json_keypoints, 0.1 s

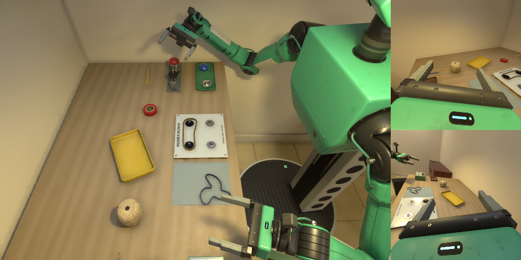R 551 -379 257, 50 86 -7, 81 -43 40, 110. L 489 296 212, 90 -42 -7, -42 -88 -21, 110. Camera 571 488 803, -8 -62 -78, -99 13 -1
{"right": {"points": [491.4, -482.7, 264.9, 498.5, -350.8, 230.6, 603.6, -407.1, 282.4]}, "left": {"points": [379.9, 346.9, 220.4, 460.9, 239.2, 198.5, 516.1, 353.8, 225.2]}}

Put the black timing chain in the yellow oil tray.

{"left": {"points": [379.9, 346.6, 220.7, 460.9, 238.9, 198.9, 516.1, 353.5, 225.6]}}
